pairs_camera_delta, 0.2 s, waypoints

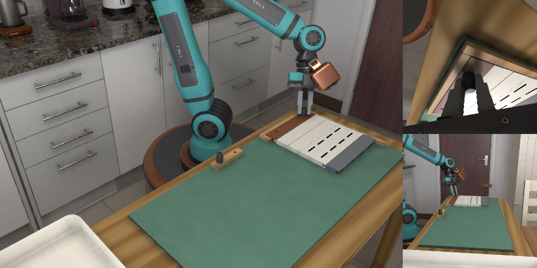R 331 -76 1194, -4 99 11, 99 5 -10, 18. Camera 1377, -1 -84 -55

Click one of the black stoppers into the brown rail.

position x=+0 y=+1 z=+1 rotation rx=+0.8 ry=-0.1 rz=+0.1 grip=+19
